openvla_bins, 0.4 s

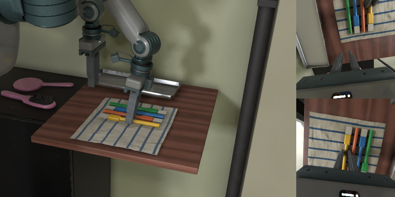R -58 64 1285, -20 87 46, 27 -40 87, 17. L -197 -61 1414, -5 90 44, -27 41 -87, 25. Base. Camera 641, 5 -90 -44

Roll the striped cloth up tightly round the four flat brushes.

131 109 130 128 128 129 113 128 128 128 128 128 128 49 128 128 128
